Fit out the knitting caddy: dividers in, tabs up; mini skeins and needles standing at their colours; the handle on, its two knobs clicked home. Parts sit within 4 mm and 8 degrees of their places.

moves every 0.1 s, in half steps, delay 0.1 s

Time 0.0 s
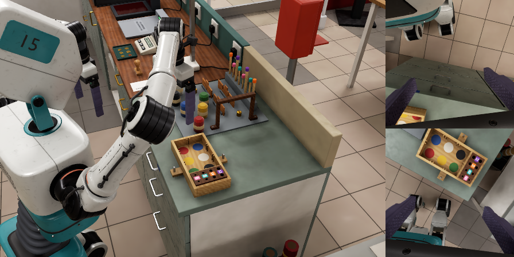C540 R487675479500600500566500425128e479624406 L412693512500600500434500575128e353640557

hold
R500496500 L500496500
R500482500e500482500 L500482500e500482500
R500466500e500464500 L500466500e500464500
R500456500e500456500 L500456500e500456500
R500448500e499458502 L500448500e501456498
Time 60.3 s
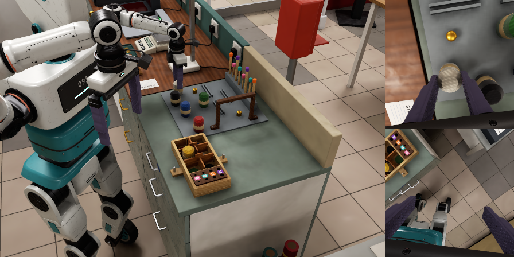C540 R456652435500600500455500411128e385601415 L483740615499600500535500406042e414668642

L502430491
L504426480e516500503
L507432467e529490503
L515452442e550478503
L523474417
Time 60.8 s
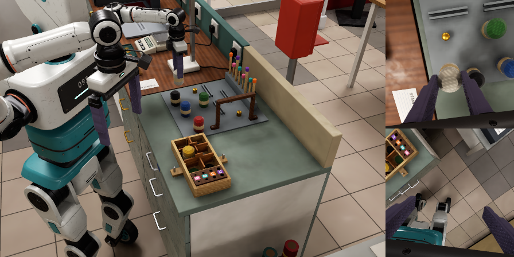C540 R456652435500600500455500411128e385601415 L484722611500600500535500406042e417667642

L526490401
L526496396
L527498394
L527498394
L527498394
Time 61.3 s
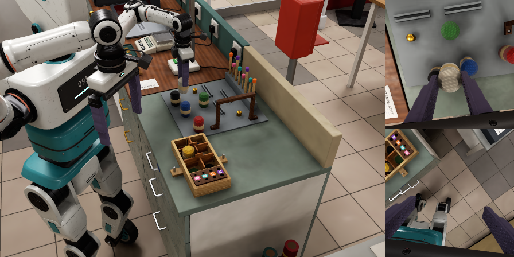C540 R456652435500600500455500411128e385601415 L491719585499600501535501406042e442663639

L527498394
L527498394
L529496396
Re500502500 L529496396e586492424
L527498394e579488417
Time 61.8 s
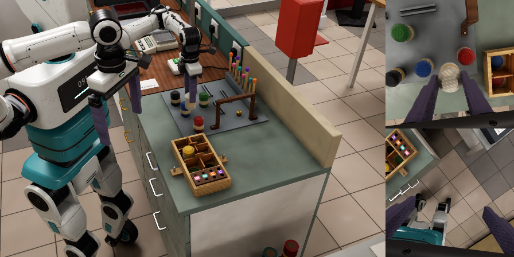C540 R456652435500600500455500411128e385601415 L499718555499600501535501406042e471663623

L527498394
L527498394
L527498394
L527498397
L523506412
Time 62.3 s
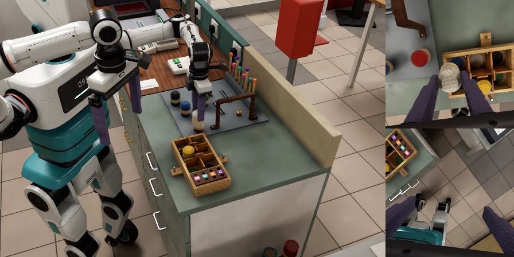C540 R456652435500600500455500411128e385602415 L506717526499600501535501406042e491661597

L518516429
L512524455e511502459
L507524480
L504514493
hold
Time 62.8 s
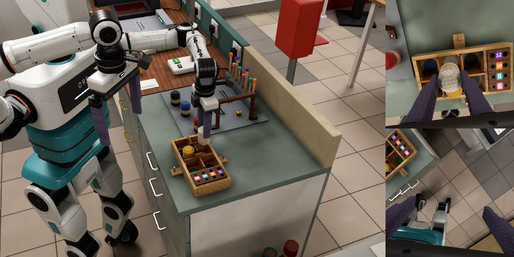C540 R456652435500600500455500411128e385602415 L510722509499600501535501406042e496662582

hold
hold
L499522502
L499546502498500499500
L500564500
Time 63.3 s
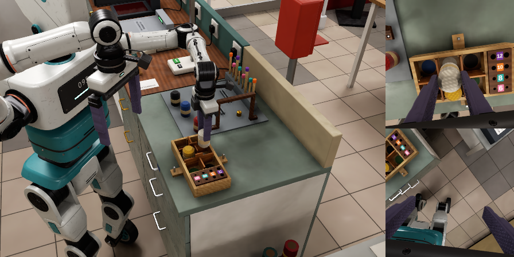C540 R456652435500600500455500411128e385602415 L510726509499600500535500406042e496663582

L500572500
L500560500
L500538500
L500518500
hold
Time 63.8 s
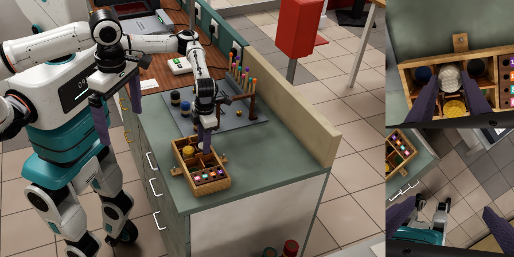C540 R456652435500600500455500411128e385602415 L510740509500600500535500406043e496670583

L500502500
hold
L500502500500500500510
L500502500500500500507
hold
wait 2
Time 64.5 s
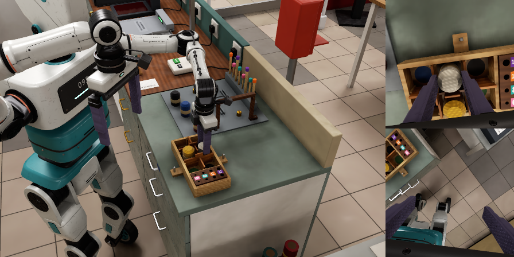C540 R456652435500600500455500411128e385602415 L510740509500600500535500406052e496670582

hold
L500496500
L500486500
L500472500
L499454504
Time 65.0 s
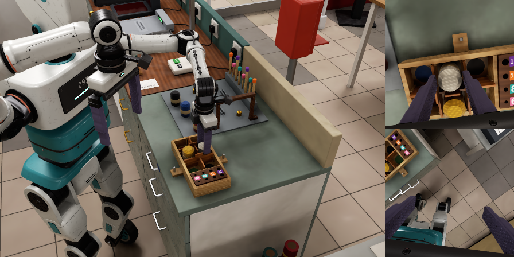C540 R456652435500600500455500411128e385602415 L510738509500600500535500406049e496670583

L498444512500500500511e498472512
L497454531e492476530
L496472554e486484551
L493490576
L490500592
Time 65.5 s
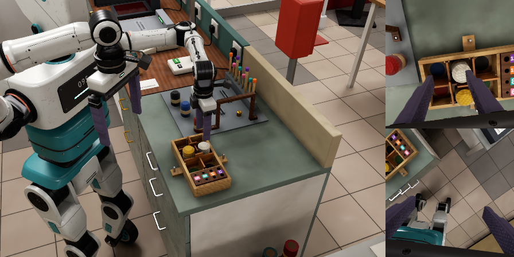C540 R456653435500600500455500411128e385601415 L510727518501600499535499406060e494664589

L488506597
L489508596
L490510586
L493512573
L496514551
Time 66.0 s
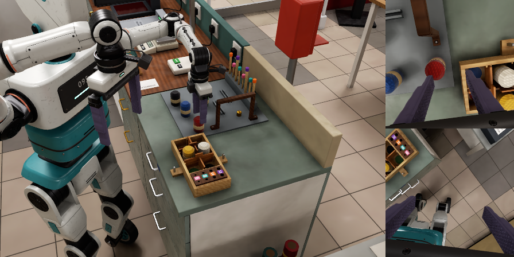C540 R456652435500600500455500411128e385602415 L507729543500600499535499406060e482665612

L497516531
L498512514
hold
hold
L500500500502500501500
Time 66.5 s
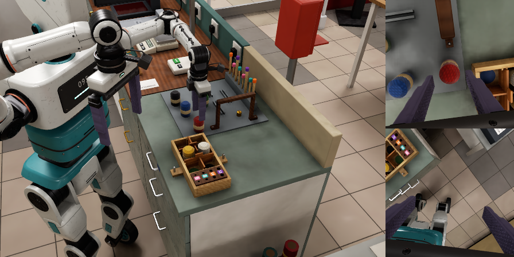C540 R456652435500600500455500411128e385601415 L506732549500600499535499406060e476666618

hold
hold
L500528500
L500552500
L500546500
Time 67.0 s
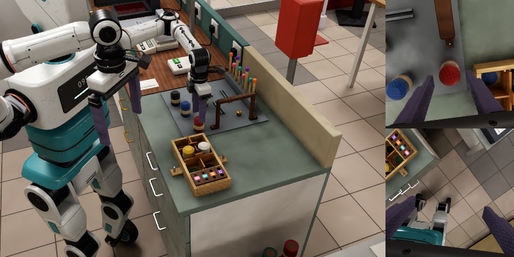C540 R456652435500600500455500411128e385601415 L506736549499600500535500406060e477666618

L500526500
L500510500
hold
L500500500
L500500500500500500477
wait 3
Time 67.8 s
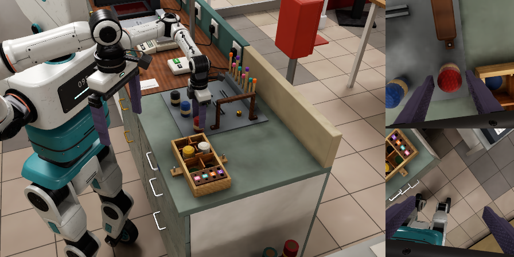C540 R456652435500600500455500411128e385601415 L506741549499600500535500406060e477668618

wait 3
L500500500500500500494
hold
hold
L500486500
L498468496
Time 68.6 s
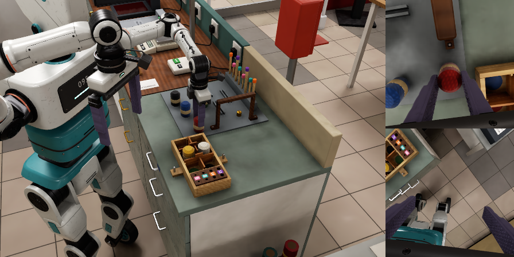C540 R456652435500600500455500411128e385601415 L506741549499600500535500406043e477668618

L493450486
L488440474e515482486
L480444456e526482472
L471456441e535488462
L463466426e540492447
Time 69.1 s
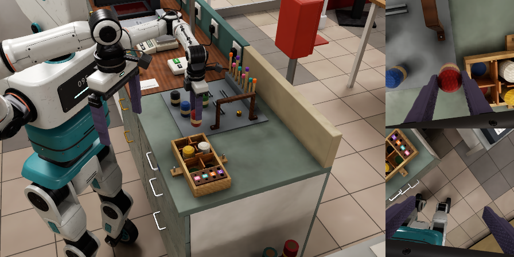C540 R456652435500600500455500411128e385601415 L503727542500600500535500406043e480664614

L458472417e543488437
L461480419
L466490429
L474498447
L482504466
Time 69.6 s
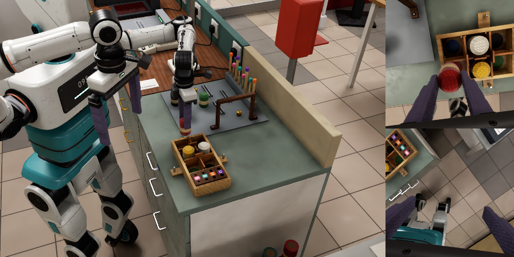C540 R456652435500600500455500411128e385601415 L492722521500600501535501406043e491662597

L493504484
L498502496
hold
L500500500
L500504500
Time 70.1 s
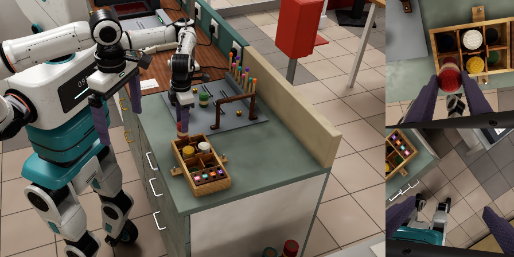C540 R456652435500600500455500411128e385601415 L491722518499600500535500406043e493662592

L500522500
L502542501
L502562501
L500572500
L500560500
